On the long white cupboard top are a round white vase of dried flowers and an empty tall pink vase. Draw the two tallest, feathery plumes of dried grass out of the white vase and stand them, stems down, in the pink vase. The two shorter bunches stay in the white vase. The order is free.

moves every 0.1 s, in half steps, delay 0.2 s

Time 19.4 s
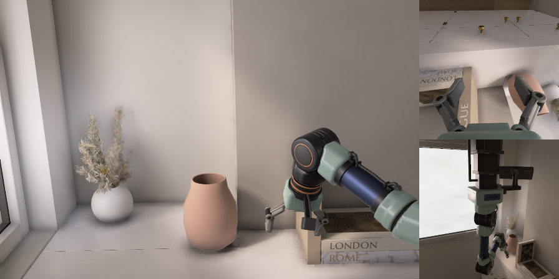C515 R542621495487592537401487497096e597589417

hold
R500496500
R500488500e500486500
R500474500e500472500
R500462500e500462500
R500454500e499460503
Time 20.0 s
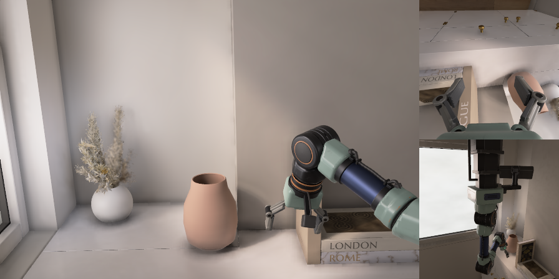C515 R542619495487592537401487497096e597588417

R500450500e499458503
R500450500e499458503
R500456500e498460501
R500464500e500460500
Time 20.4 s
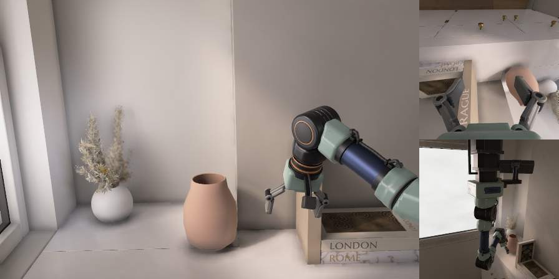C515 R542609495487592537401487497096e597580418

R500464500e500460500
R500460500e500460500
R500458500e500460500
R500460500e500460500
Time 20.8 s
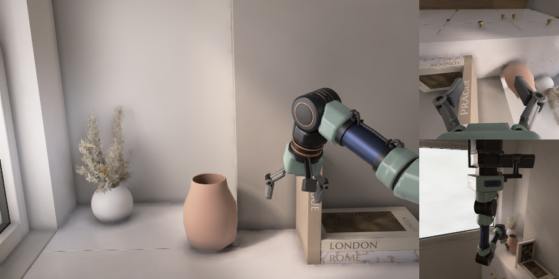C515 R542600495487592537401487497096e596571418

R500462500e500460500
R500462500e500460500
R500460500e500460500
R500460500e500460500
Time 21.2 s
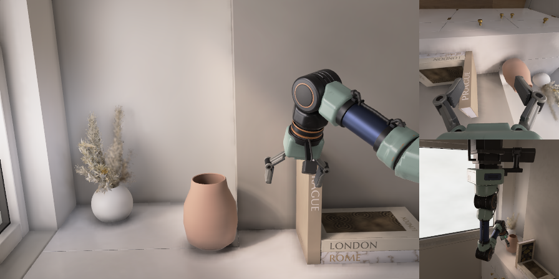C515 R542592495487592537401487497096e596562418

R500464500e500460500
R500472500e503458497
R500486500e503474497
hold
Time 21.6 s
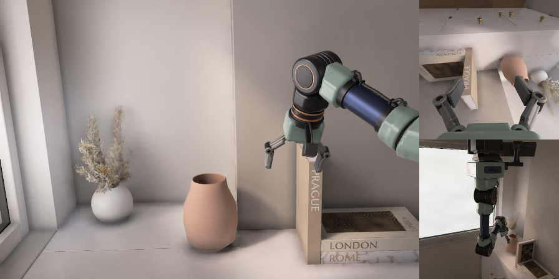C515 R542583495487592537401487497096e596554418

hold
hold
hold
R499498503499508503500
R498496507497518505500
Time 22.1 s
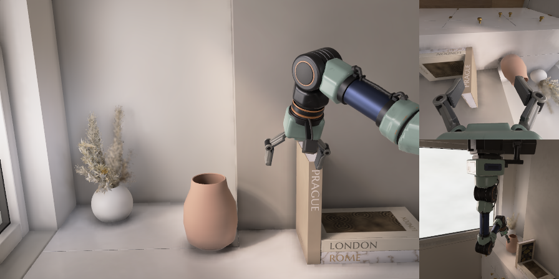C515 R542582495487592537401487497096e597550417

R499494511497532509500
R498492515495544512500
R497490518497556516500
R496488520497562518500
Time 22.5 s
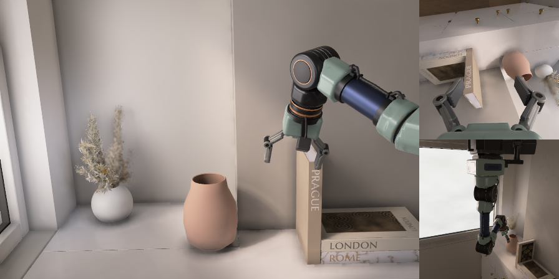C515 R542582496488592537402484507096e596550419

R498488520495564518500
R498488520496566520500
R498486520498566520500
R498488520500566519500
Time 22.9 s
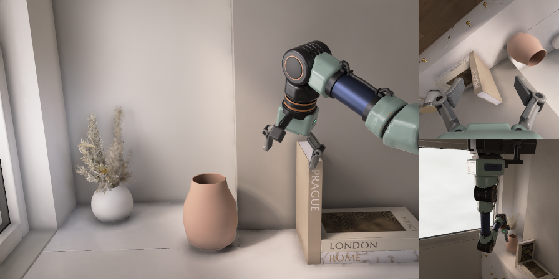C515 R541580500493592538419472552096e592550423

R498488520500566519500
R498488520500566521500
R498488520502564520500
R498488520502566520500
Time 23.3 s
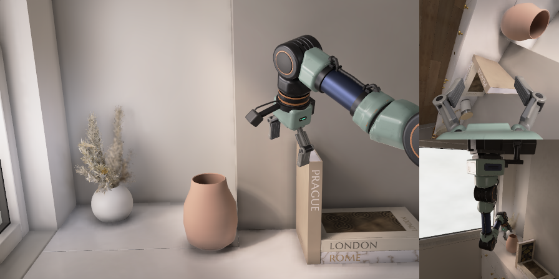C515 R541577504498592539454465581096e588550427

R497488518502566520500
R497488518504566520500
R497488518507566521500
R495488518507564521500
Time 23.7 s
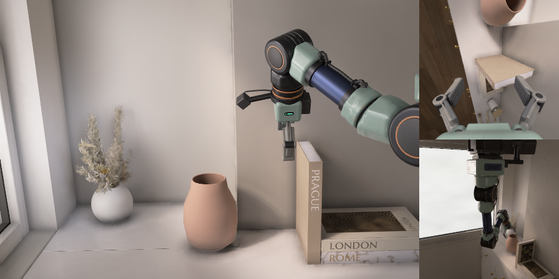C515 R540574509504592540509460591096e584549432

R497488518507566521500
R497488518507564521500
R497488516508564520500
R497488516508564520500
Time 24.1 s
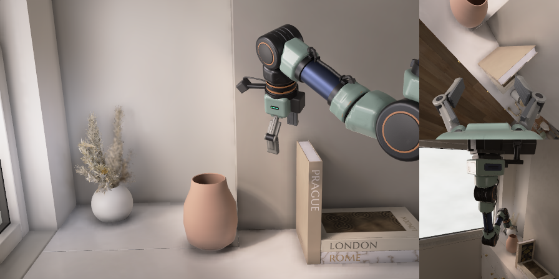C515 R540572512509591541552461576096e581548436

R497488516511564522500
R497488518513564521500
R498490515513564521500
R498488515513562521500
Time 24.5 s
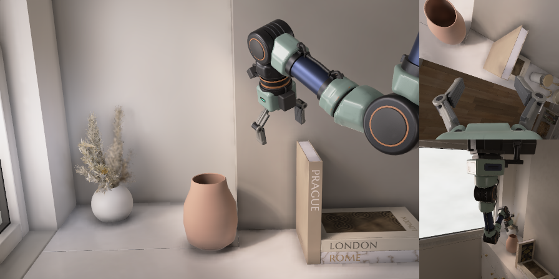C515 R539569516515590541589470533096e577547440

R498490513513558521500
R497490511510550518500
R499494509506536513500
R498496507504524507500
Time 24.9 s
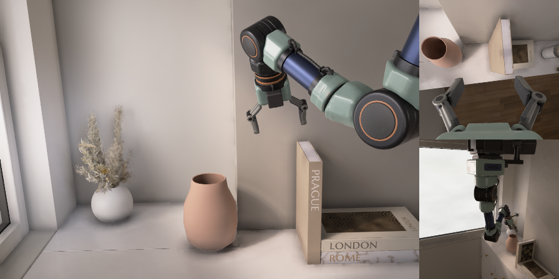C515 R538567519520589541598484487096e574545443

R499498503
hold
R502500499500500500500
hold
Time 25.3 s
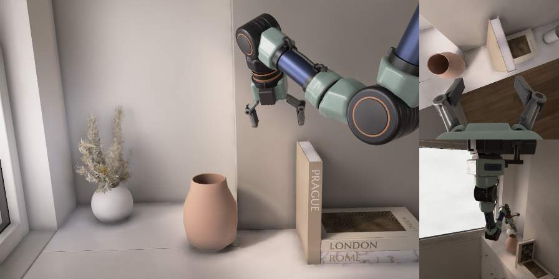C515 R538566521523589540594491467096e572544445

hold
B502504500
B505510500
B508518500
B511526500
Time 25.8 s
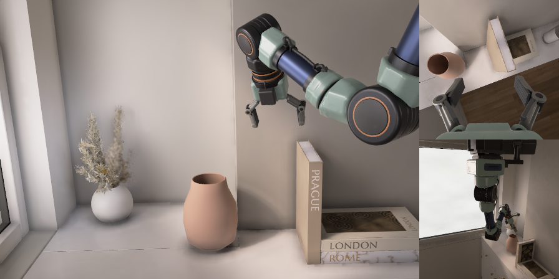C515 R538566521523589540594491467096e572544445

B514533500
B517539500
B520545500
B522551500
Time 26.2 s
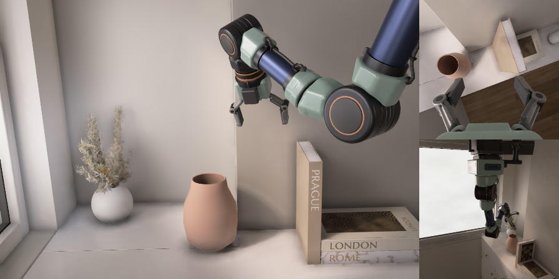C515 R528566526522589540594491467096e561544450

B524555500
B526559500
B527561500
B527562499
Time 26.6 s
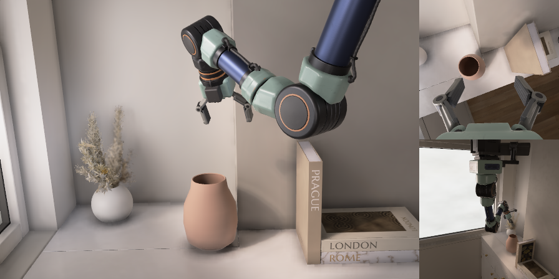C515 R506566536522589540594491467096e540544460

B528564499
B528564500
B529565500
B527562500
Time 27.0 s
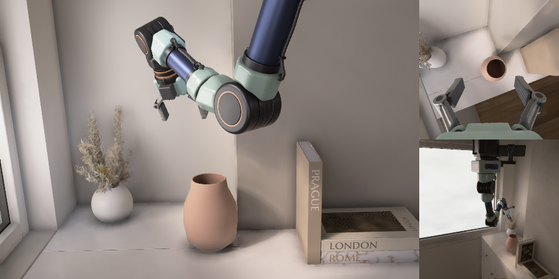C515 R480566548523589540594491467096e513544473

B526560500
R499500498 B525557500
B524554500
B521548500
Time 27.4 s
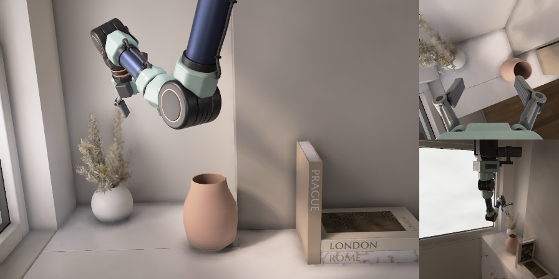C515 R452566561523589540594491467096e486544485

B519544500
B516537500
B513530500
B510523500
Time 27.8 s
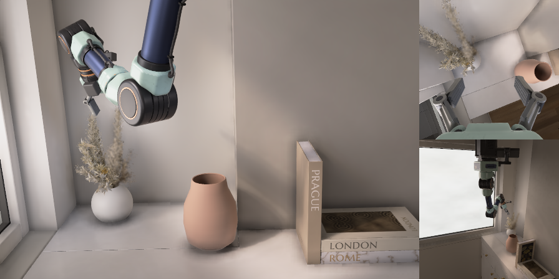C515 R431566571523589540594491467096e465544495

B507516500
B504509500
hold
hold
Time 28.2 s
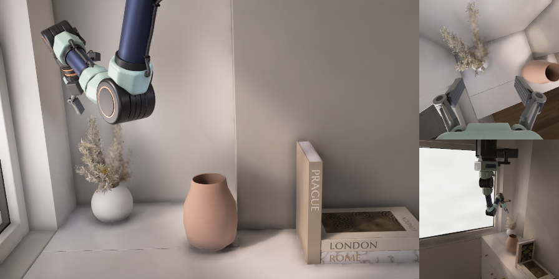C515 R420566576523589540594491467096e454544500

hold
R496506508500500500474
R491512518498500501500
R481524533496500501500
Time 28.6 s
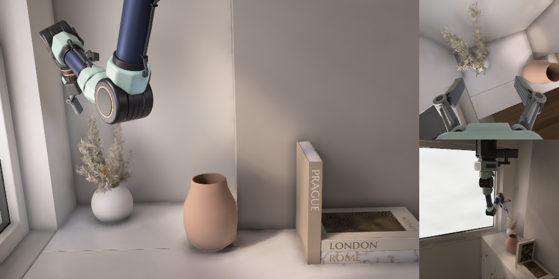C515 R420566576523589540594491467096e453544501

R472534546496500501500
R466544559497500503500
R463550568495498504486
R468548573497498503500
